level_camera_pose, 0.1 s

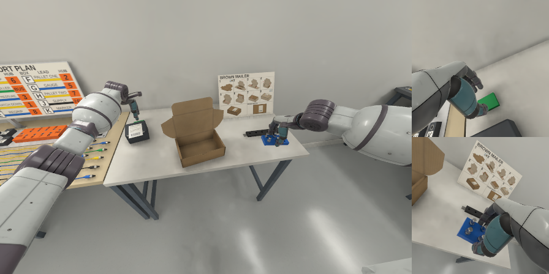R 350 496 488, 1 100 0, -2 0 100, 51, tips 21 21 153, 30 92 155, 6 92 155. L -470 554 764, 2 100 -4, 39 -5 -92, 45, tips 21 -26 153, 30 -91 155, 6 -91 155. Base. Head -7 45. Camera 1483, 0 71 71, 100 0 0
R588624372501600500498500600051t500500500i500500500m500500500 L382638441502600496539495408045t500500500i500500500m500500500 B500500500 E500500

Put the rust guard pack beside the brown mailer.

R588624372501600500498500600036t500518497i500488498m499494499 L382645440503600495537495407056t501506500i500495500m500494500
